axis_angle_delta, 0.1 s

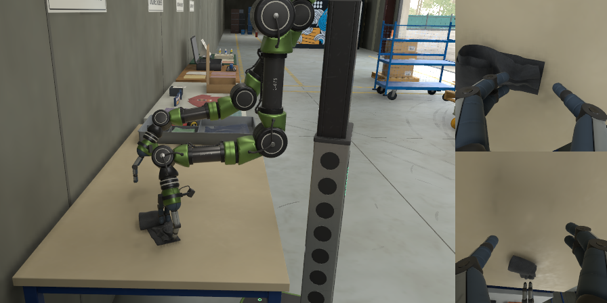R 581 81 912, -16 17 -97, -72 -69 0, 110, tips 0 -64 145, 12 63 147, -12 63 147. L 362 367 875, 13 -11 -99, -72 67 -17, 70, tips 0 44 146, 12 -43 147, -12 -43 147. Base. Camera -188 1463 1556, 29 -90 -32, -95 -31 2

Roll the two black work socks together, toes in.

right position: 0.0 0.0 0.0; gripper: 11.0; thumb: 0.0 -0.1 0.0; index: 0.0 0.0 0.0; middle: 0.0 0.0 0.0
left position: 3.1 -2.9 1.5; rotation: 0.51 0.52 -0.69 8.0; thumb: 0.0 0.0 0.0; index: 0.0 0.0 0.0
base: 0.0 0.0 0.0
